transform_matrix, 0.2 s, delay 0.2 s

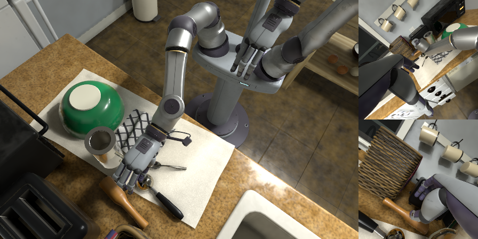R 841 -74 117, 56 -2 -83, 82 -13 56, 40, tips 16 23 137, 25 80 138, 5 80 138, -14 81 134. L 388 62 294, 0 0 -100, -98 22 0, 106, tips 17 12 136, 28 -115 137, 5 -116 138, -18 -116 134. Camera 929 91 848, -41 -18 -89, -47 88 4
right matrix: 0.115 0.822 0.558 0.841 0.992 -0.127 -0.017 -0.074 0.057 0.555 -0.830 0.117; gripper: 0.040; thumb: 0.016 0.023 0.137; index: 0.025 0.080 0.138; middle: 0.005 0.080 0.138; ring: -0.014 0.081 0.134
left matrix: -0.219 -0.976 0.001 0.388 -0.976 0.219 0.001 0.062 -0.001 -0.001 -1.000 0.294; gripper: 0.106; thumb: 0.017 0.012 0.136; index: 0.028 -0.115 0.137; middle: 0.005 -0.116 0.138; ring: -0.018 -0.116 0.134

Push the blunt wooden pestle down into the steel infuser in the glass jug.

right matrix: 0.100 0.819 0.565 0.867 0.993 -0.116 -0.008 -0.074 0.059 0.562 -0.825 0.080; thumb: 0.017 0.023 0.137; middle: 0.005 0.080 0.137; ring: -0.015 0.080 0.134
left matrix: -0.219 -0.976 0.000 0.388 -0.976 0.219 0.000 0.062 0.000 0.000 -1.000 0.294
